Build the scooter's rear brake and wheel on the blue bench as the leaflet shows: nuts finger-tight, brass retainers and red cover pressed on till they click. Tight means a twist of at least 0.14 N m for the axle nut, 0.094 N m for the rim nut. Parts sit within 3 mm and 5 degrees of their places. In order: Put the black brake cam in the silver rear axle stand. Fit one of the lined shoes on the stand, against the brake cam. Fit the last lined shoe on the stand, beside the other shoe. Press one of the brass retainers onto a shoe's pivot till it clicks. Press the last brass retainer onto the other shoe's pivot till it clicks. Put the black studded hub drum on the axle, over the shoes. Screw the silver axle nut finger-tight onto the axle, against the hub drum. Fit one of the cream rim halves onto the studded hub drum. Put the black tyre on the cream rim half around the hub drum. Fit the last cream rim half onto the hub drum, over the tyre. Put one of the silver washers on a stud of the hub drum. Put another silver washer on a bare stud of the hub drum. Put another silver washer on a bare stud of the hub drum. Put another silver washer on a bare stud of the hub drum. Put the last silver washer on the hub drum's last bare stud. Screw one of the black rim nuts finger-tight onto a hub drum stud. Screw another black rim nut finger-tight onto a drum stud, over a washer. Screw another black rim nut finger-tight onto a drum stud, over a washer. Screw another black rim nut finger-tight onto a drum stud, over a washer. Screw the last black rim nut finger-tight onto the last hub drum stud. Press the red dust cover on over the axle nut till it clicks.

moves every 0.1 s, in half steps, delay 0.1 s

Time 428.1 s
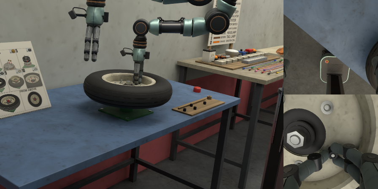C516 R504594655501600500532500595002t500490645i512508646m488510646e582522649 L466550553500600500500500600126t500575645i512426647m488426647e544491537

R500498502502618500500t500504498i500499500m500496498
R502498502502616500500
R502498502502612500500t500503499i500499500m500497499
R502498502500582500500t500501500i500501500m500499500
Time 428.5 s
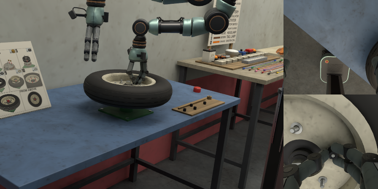C516 R504594655500600500592500540002t500489645i512508646m488510646e582522649 L466550553500600500500500600126t500575645i512426647m488426647e544491537

R502498500500538500500t500499500m500501500
Rt500498500i500503500m500502500
Rt500498500m500502500
hold
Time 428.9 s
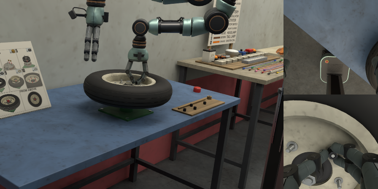C516 R504595655501600500599499514006t500488645i512510646m488512646e582522650 L466550553500600500500500600126t500575645i512426647m488426647e544491537

hold
R502490496500454500500i500501500
R502484496500406500500
R504482496500384500500
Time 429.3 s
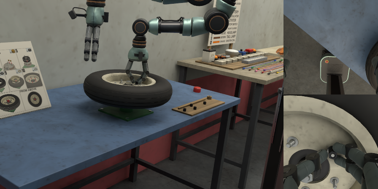C516 R504593655501600500589499545008t500487645i512511646m488513647e582522649 L466550553500600500500500600126t500575645i512426647m488426647e544491537

R504486496500384500500
R504492496498384500500
R504496496498382500500t500499500
R506498499500382500500i500501501
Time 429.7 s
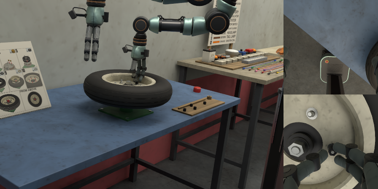C516 R504592655501600500527500596008t500487645i512512646m488513647e583522650 L466550553500600500500500600126t500575645i512426647m488426647e544491537

R506498499500382500500
R506498499500384500500m500501500
R506496501498382500500i500501500
R504498502500380500500
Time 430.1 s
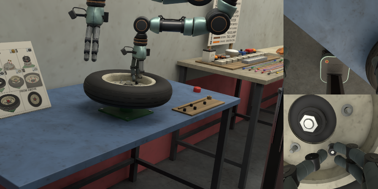C516 R505592655501600500447500585010t500486645i512513647m488513647e584522650 L466550553500600500500500600126t500575645i512426647m488426647e544491537

R504498502500382500500
R504498500500382500500
R502496502498384500500
R502496502498382500500
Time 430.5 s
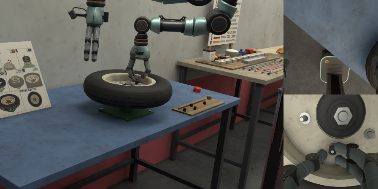C516 R505592655501600500402500518010t500486645i512513647m488514647e584522650 L466550553500600500500500600126t500575645i512426647m488426647e544491537

R502498502500380500500
R502498500500380500500
R500498500500382500500
R500498500500384500500
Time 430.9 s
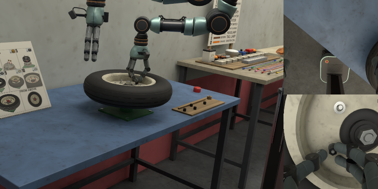C516 R505592656500600500422501438010t500486645i512513647m488514647e584522651 L466550553500600500500500600126t500575645i512426647m488426647e544491537

R500498502500382500500
R500496500498384500500
R498496500498384500500
R498498498500382500500
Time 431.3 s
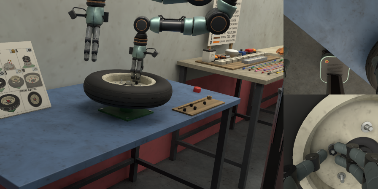C516 R505592656501600500493500400010t500486645i512513647m488514647e583522651 L466550553500600500500500600126t500575645i512426647m488426647e544491537

R498498498500382500500
R500498496500380500500
R500498498500380500500
R500502496500380502500
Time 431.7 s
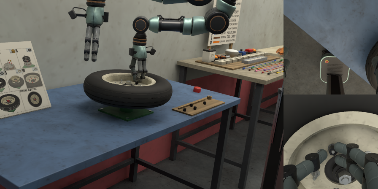C516 R504592656501600500570500429010t500486645i512513647m488514647e583522650 L466550553500600500500500600126t500575645i512426647m488426647e544491537

R500506496500392500500
R502510496500430500500
R502512498t500503500i500497500m500496500
Rt500503499i500498499m500497499
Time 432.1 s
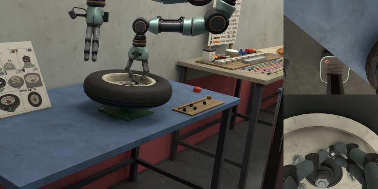C516 R504594656500600500596500473010t500486645i512513647m488513647e582522650 L466550553500600500500500600126t500575645i512426647m488426647e544491537

R502500498500500500500t500507497i500494498m500494498
Rt500508496i500494497m500494497
Rt500504498i500497499m500497498
Rt500504498m500496498
Rt500505498i500497499m500495498
Rt500506497i500496498
hold
R502498500500508500500
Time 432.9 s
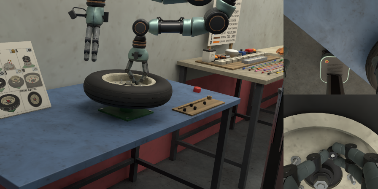C516 R504595656501600500596499473005t500489644i512510645m488511646e582522650 L466550553500600500500500600126t500575645i512426647m488426647e544491537

R502496500500546500500t500506498i500496499
R504496502500588500500
R504496502502612500500t500506498i500496499m500494498
R506498501502618500500t500507497i500495498
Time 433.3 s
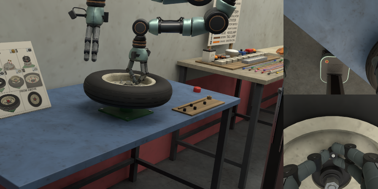C516 R504594656501600500571500429002t500491644i512509645m488510645e582521650 L466550553500600500500500600126t500575645i512426647m488426647e544491537

R506498499502618500500t500507497i500494498m500493498
R506498499500620500500t500508496
R504498498500616500500t500509496m500492497
R504498498500618500500i500494497
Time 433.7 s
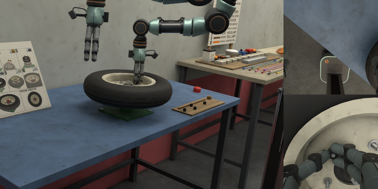C516 R505595656501600500494500400001t500491644i512508645m488509645e583522650 L466550553500600500500500600126t500575645i512426647m488426647e544491537

R504498496502618500500
R504496496502616502500t500509496
R504496496500618502500
R502498496500620500500
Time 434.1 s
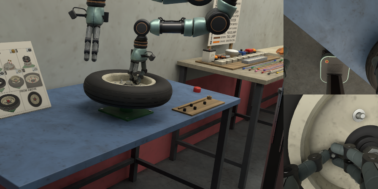C516 R505595656500600500422500438001t500491644i512508645m488509645e584522650 L466550553500600500500500600126t500575645i512426647m488426647e544491537

R502498496500616500500
R500496496500618500500
R500496496500618500500
R500496496502620500500
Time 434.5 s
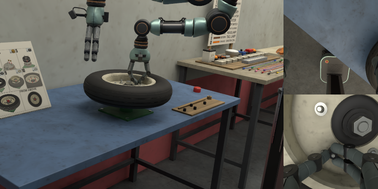C516 R505595655501600500401501516001t500491644i512508645m488509645e584522650 L466550553500600500500500600126t500575645i512426647m488426647e544491537

R500498498502618500500
R498498498500618500500
R498496498500620500500
R498496500502620500500
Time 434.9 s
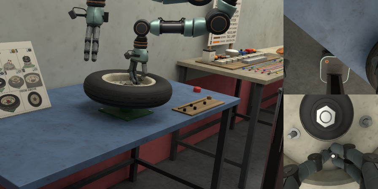C516 R505595655501600500446501584001t500491644i512508645m488509645e583522649 L466550553500600500500500600126t500575645i512426647m488426647e544491537

R498498500502616500500
R498498500502618500500
R500496502500618502500
R500496502500618502500
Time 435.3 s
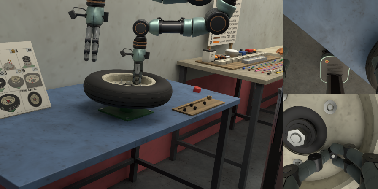C516 R504595654500600500525500597001t500491644i512508645m488509645e583522649 L466550553500600500500500600126t500575645i512426647m488426647e544491537

R500498502500620500500
R500498502502620498500
R502496502502616500500
R502496502502608500500t500507497i500495498m500495498
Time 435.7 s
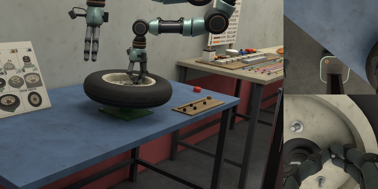C516 R504595655500600500589500545001t500491644i512508645m488509645e582522649 L466550553500600500500500600126t500575645i512426647m488426647e544491537

R502498502500574500500t500502499i500498499m500498499
Rt500499500i500501500m500501500
R504496500500506500500i500501500m500501500
hold
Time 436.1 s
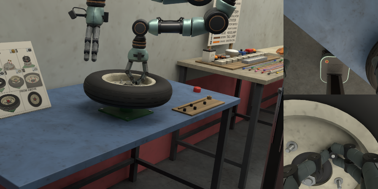C516 R504595655501600500599499514003t500489644i512509645m488510646e582522650 L466550553500600500500500600126t500575645i512426647m488426647e544492537

hold
hold
R502492498500454500500
R502484496500406500500
R504482496500382502500
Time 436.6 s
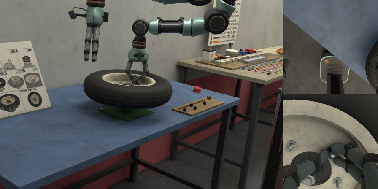C516 R504594655501600500594499534005t500489644i512510645m488511646e582522650 L466550553500600500500500600126t500575645i512426647m488426647e544491537

R504486496500382502500m500499499
R506492497500380500500
R504496496500384500500t500499500i500501500m500501500
R504498496500382500500t500497501i500503501m500502501
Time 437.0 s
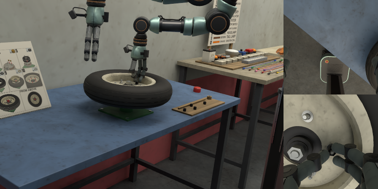C516 R504592655500600500537500593003t500489644i512509645m488510645e584522650 L466550553500600500500500600126t500575645i512426647m488426647e544491537

R504498498500382500500m500503501
R504498498500384498500m500502501
R506498501500384498500i500502501
R506498501498380500500t500499501m500501501
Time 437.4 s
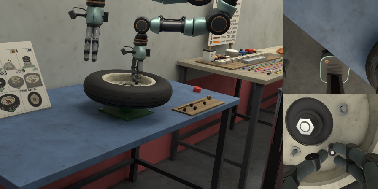C516 R505592655501600500457500590008t500487645i512512646m488512646e584522649 L466550553500600500500500600126t500575645i512426647m488426647e544491537

R506498503498380500500
R504496502500382500500
R502496500500382500500
R502498500500382500500
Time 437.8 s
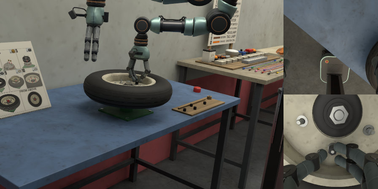C516 R505592655500600500404500527010t500486646i512513646m488513647e584522650 L466550553500600500500500600126t500575645i512426647m488426647e544491537

R502498502500382500500
R502498502500382500500
R500498502498382500500
R500498502498382500500
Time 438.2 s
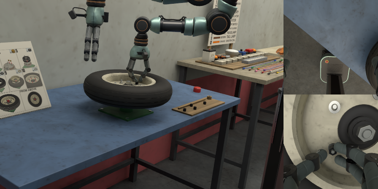C516 R505592656500600500415501447010t500486646i512513646m488513647e584522651 L466550553500600500500500600126t500575645i512426647m488426647e544491537

R500496500500382500500
R500498500500382500500
R498498498500382500500
R498498500500380500500
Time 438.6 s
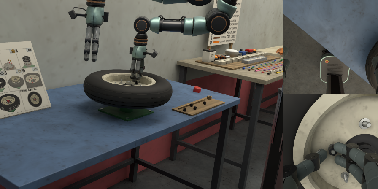C516 R505592656501600500482500402010t500486646i512513646m488513647e583522651 L466550553500600500500500600126t500575645i512426647m488426647e544491537

R498496498500380500500
R500496498500382500500
R500498496500382500500
R500502496500382500500
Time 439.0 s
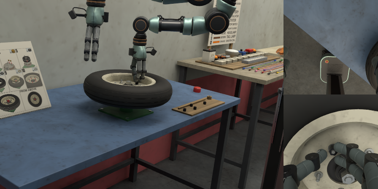C516 R504592656501600500561500421010t500486646i512513646m488513647e583522650 L466550553500600500500500600126t500575645i512426647m488426647e544491537

R500506496498388500500
R500510496500428500500
R502512498500472502500t500503500i500497500m500497500
Rt500504498i500498499m500497499
